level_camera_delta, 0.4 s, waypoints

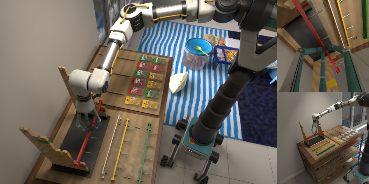R -207 840 431, -3 98 -18, 36 -16 -92, 3, tips 0 -4 199, 12 8 199, -5 3 199. Base. Camera 1020, 3 79 62, 100 -4 0

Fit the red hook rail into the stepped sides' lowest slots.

R499510501500500500497t500511496i487491495m512493494 B500500500
